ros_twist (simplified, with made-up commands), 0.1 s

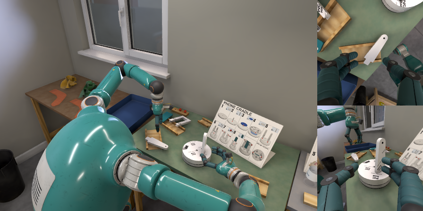R 480 -190 124, 8 99 -8, 100 -8 0, 53, tips 0 -36 145, 12 35 147, -12 34 147. L 399 120 135, 0 -2 -100, -62 -79 2, 57, tips 0 38 145, 12 -36 146, -12 -36 146. Base. Camera -123 -690 855, 46 71 -52, 83 -55 -2

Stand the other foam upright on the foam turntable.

right_twist: {linear: {x: 0.000, y: 0.000, z: 0.000}, angular: {x: 0.00, y: 0.00, z: 0.00}}
right_gripper: {position: 0.053}
right_thumb: {thumb_x: 0.000, thumb_y: 0.000, thumb_z: 0.000}
right_index: {index_x: 0.000, index_y: 0.000, index_z: 0.000}
right_middle: {middle_x: 0.000, middle_y: 0.000, middle_z: 0.000}
left_twist: {linear: {x: -0.043, y: -0.056, z: -0.116}, angular: {x: 0.07, y: -0.02, z: -1.32}}
left_gripper: {position: 0.058}
left_thumb: {thumb_x: 0.000, thumb_y: 0.000, thumb_z: 0.000}
left_index: {index_x: 0.000, index_y: 0.000, index_z: 0.000}
left_middle: {middle_x: 0.000, middle_y: 0.000, middle_z: 0.000}
cmd_vel: {linear: {x: 0.000, y: 0.000}, angular: {z: 0.00}}
